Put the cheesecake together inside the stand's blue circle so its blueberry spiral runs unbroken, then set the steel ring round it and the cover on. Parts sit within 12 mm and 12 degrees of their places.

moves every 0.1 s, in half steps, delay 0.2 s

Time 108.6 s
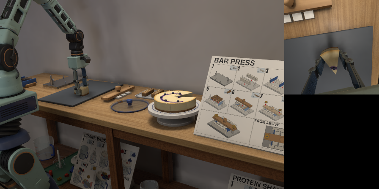C517 R409624697500600500453500412049e376490648

hold
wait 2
R500484500
R500464500
R500436500
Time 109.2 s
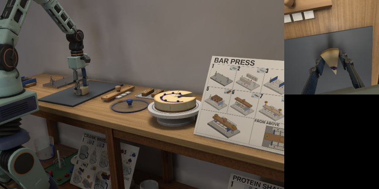C517 R409624697500600500453500412049e376490648

R502416500
R509402496500496500500
R522406489500490500500
R553428474500478500500
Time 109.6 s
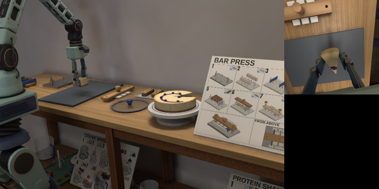C517 R410606697500600500454500411049e372482639

R585454460498466500500
R604480450498458500500
R607494447500454500500
R605500448500456500500
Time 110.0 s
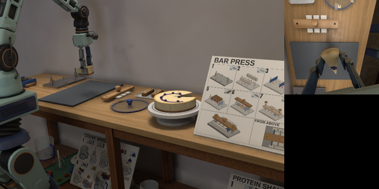C517 R426595689500600500476500403049e377479632

R600500451500458500500
R578500462500468500500
R548500477500480500500
R521500491500490498500
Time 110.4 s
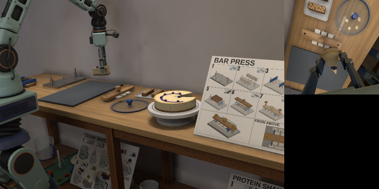C517 R447595679499600501505501400049e388482630

hold
hold
hold
hold
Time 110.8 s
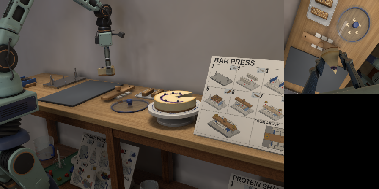C517 R449595678500600500509500400049e389483629

B500498500
B500496500
B500493500
B499490500
B499487500
